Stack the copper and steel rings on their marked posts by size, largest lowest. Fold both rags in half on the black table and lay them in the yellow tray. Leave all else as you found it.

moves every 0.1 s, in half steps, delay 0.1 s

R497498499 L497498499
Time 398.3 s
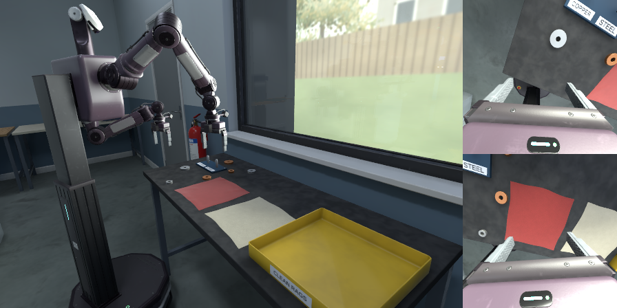C516 R476579538500600500581500441110e446457492 L394588611500600500581500442110e311566593

R497492499 L497494499
R496478500e503484501 L497480499e504482500
R496462500e503468501 L496462500e503464501
R497452499e501458502 L496454500e503456503
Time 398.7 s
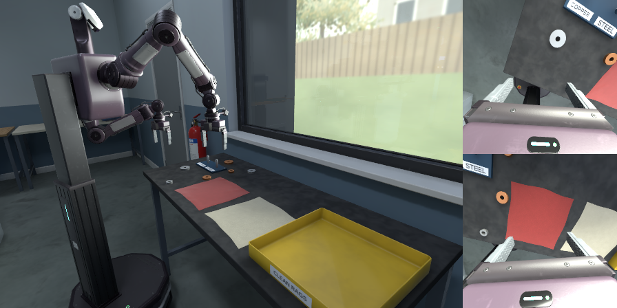C516 R476576538500600500581500441110e445455492 L394585611500600500581500442110e312564593

R497452497e501458502 L496454500e505458502
R497458499e503464501 L498458501e504458500
R497470499e508472503 L498470501e502460499
hold
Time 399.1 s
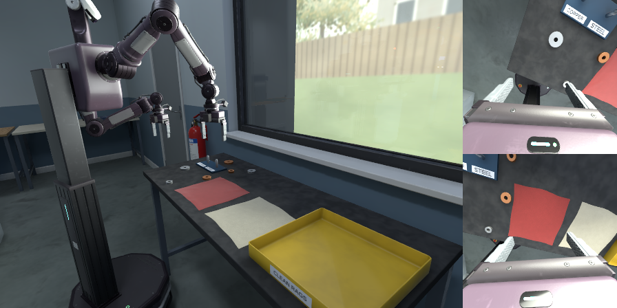C516 R476566538500600500581500441110e445445492 L394575612500600500581500442110e312555593

hold
L497500499
hold
hold
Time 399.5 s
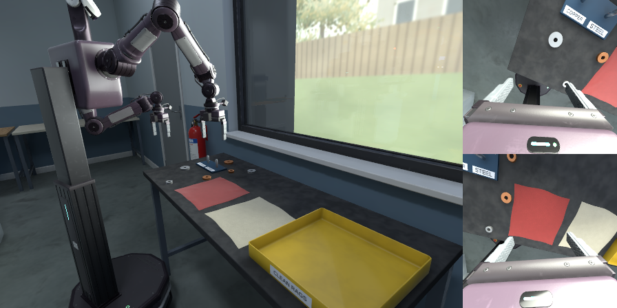C516 R476566538500600500581500441110e446443493 L394575612500600500581500442110e312552592

B500499500
B502494498
L497498499 B505484495
B509473492
B511464489
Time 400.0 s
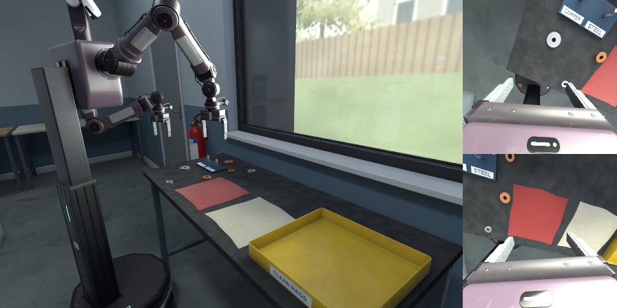C516 R480565535500600500581500441110e452443489 L398574610500600500581500441110e319552591

B513457487
B514454486
R497498497 B515453486
B514456486
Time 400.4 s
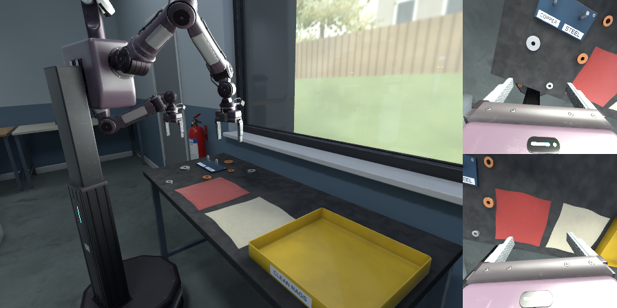C516 R497566524500600500578500438110e464443480 L419575601500600500578500438110e335552586

B512460487
B510467490
B508476493
B504486496
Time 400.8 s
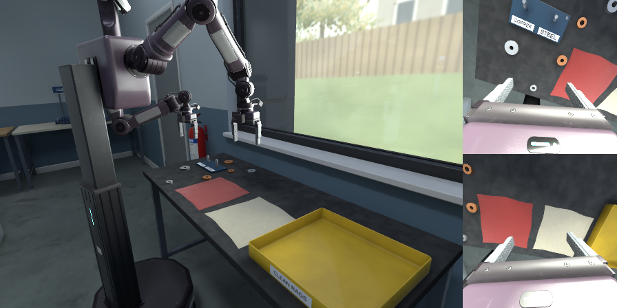C516 R515566510499600500576500435110e481443467 L440575591499600500576501435110e357552579

B503495498
B508498497
B518495495
B528491492
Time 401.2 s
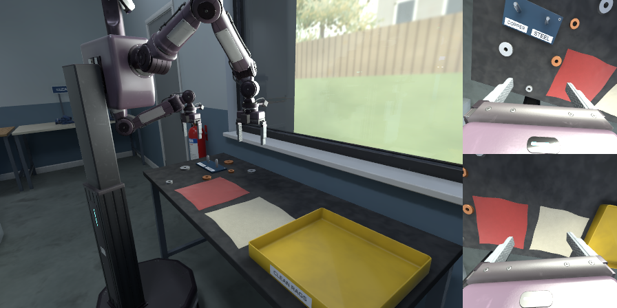C516 R517565509500600500575500434110e483443467 L443574590500600500575500434110e359552579

B537488490
B543486488
B546485487
B546485486
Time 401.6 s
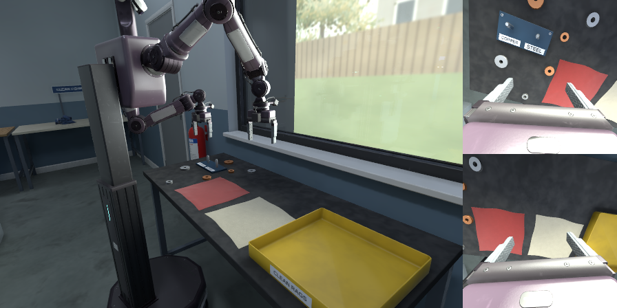C516 R534566513500600500573500431110e500444474 L463575597499600500573500432110e381552591

B543486487
B538487489
B531490491
B523493493
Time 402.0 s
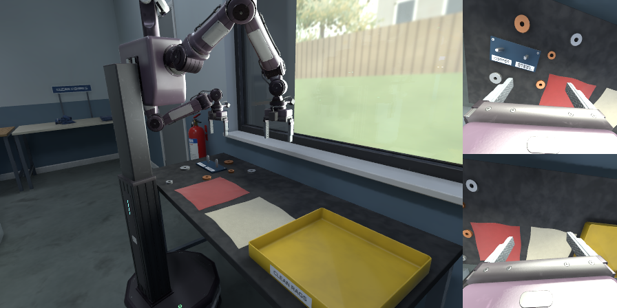C516 R549566517500600500570500429110e511443477 L480575604500600500571500429110e395552598

B513496496
hold
hold
hold
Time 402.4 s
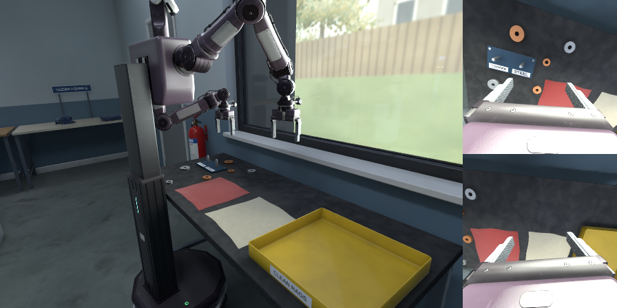C516 R555566518499600500569500428110e516443479 L487575606499600500570500428110e402552601

hold
hold
hold
hold
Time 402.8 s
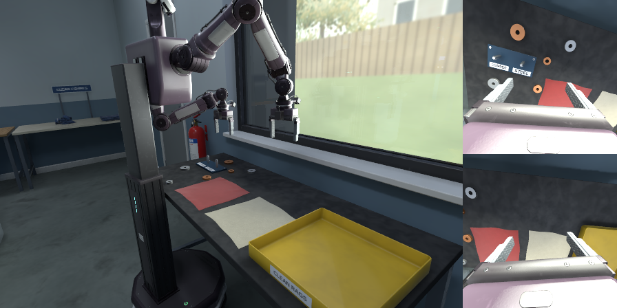C516 R554565518500600500569500428110e516443479 L486574605500600500570500428110e402552601

hold
hold
hold
L498516520500500500494
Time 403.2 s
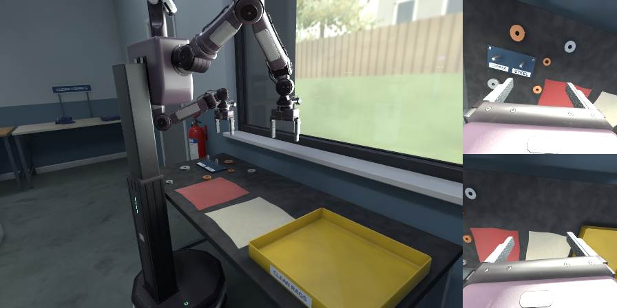C516 R554565518500600500569500428110e516443479 L486575605500600500570500428110e402552601

L501538543500500500485
L502554560
L501564574499500498475
L499570579
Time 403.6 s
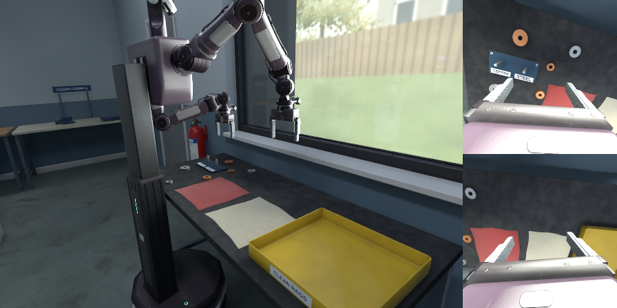C516 R554566518500600500569500428110e516443479 L487584616499600500570500428099e400552602

L497570580502500499492
L500570581
L501572578
L501580567
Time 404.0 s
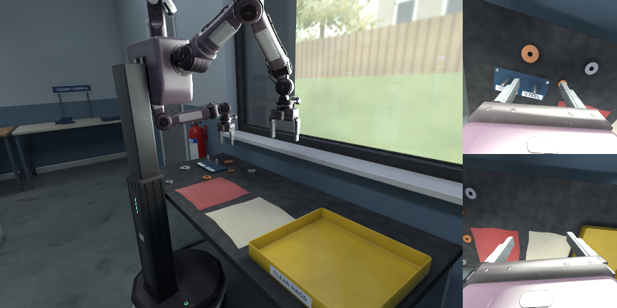C516 R554565518500600500569500428110e516443479 L488600634499600500570500428084e402552606

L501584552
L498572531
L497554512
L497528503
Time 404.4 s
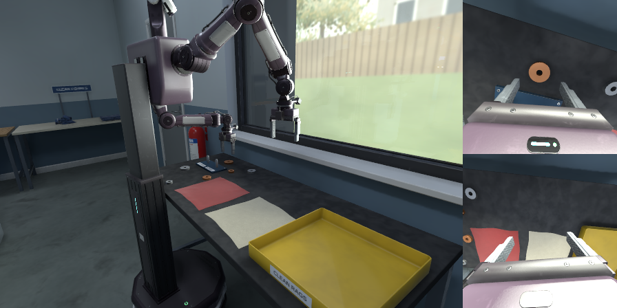C516 R554566518500600500569500428110e516443479 L488616643499600500569500428084e405551609

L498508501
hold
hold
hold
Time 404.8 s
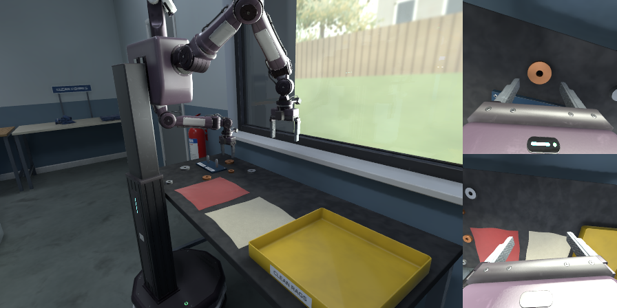C516 R554565518500600500569500428110e516443479 L488620643500600500570500428084e405551609

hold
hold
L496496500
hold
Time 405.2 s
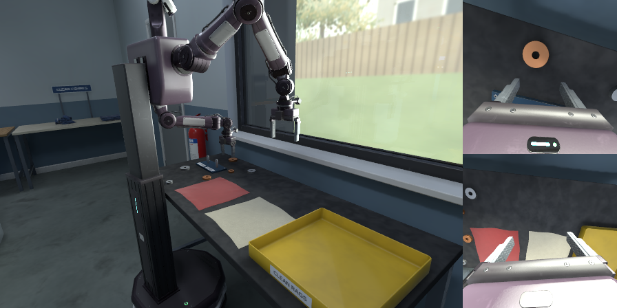C516 R554566518500600500569500428110e516443479 L488620643500600500570500428084e405551609

hold
hold
L497478499
L500454504
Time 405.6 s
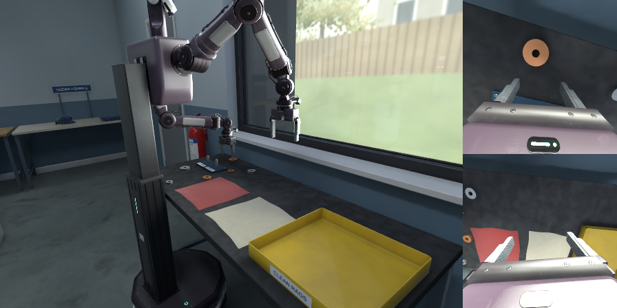C516 R554566518500600500569500428110e516443479 L488619643500600500570500428084e405551609

L511448526
L526458545
L532496554
L528536551
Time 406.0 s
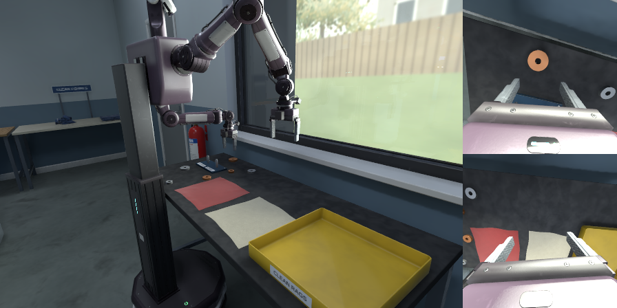C516 R554565518500600500569500428110e516443479 L492610650500600501570500428084e408550612

L515548530
L501540508
L495524498
hold
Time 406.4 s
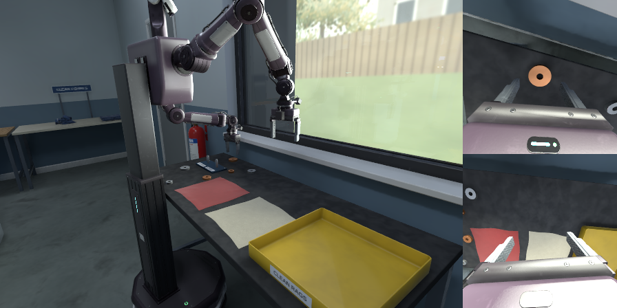C516 R554566518500600500569500428110e516443479 L496620656500600500570500428084e415546617

hold
hold
L499522503
L499544503499500498462
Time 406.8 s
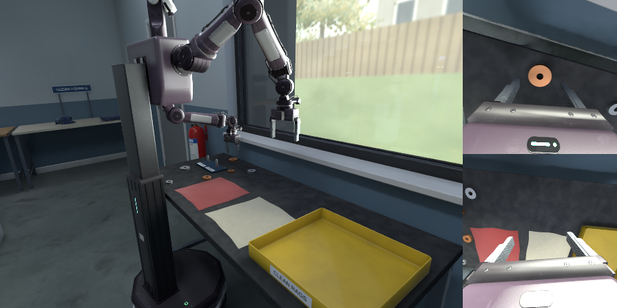C516 R554565518500600500569500428110e516443479 L496620656500600500570500428084e415546617

L498550501
L498542501
L497524499
hold
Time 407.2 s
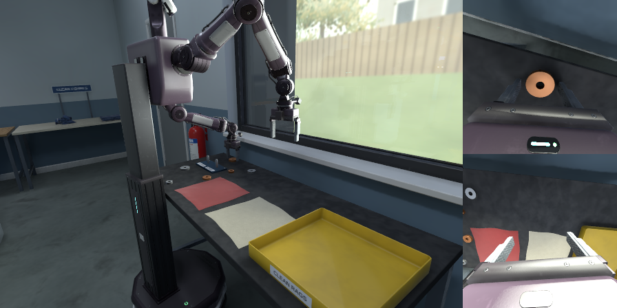C516 R554566518500600500569500428110e516443479 L496631656500600500570500428070e419544619

L497498499500500500500
L496498500
hold
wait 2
L496476500
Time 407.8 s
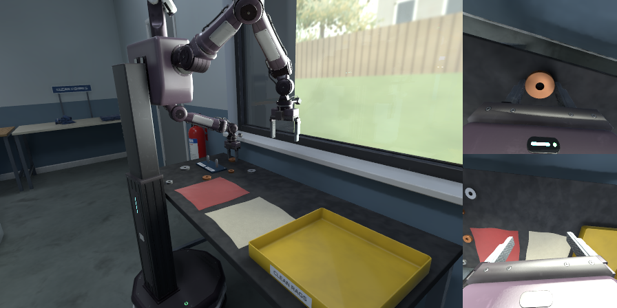C516 R554566518500600500569500428110e516443479 L496631656500600500570500428059e419544619

L496450500
L497424499
L492410497
L469418489
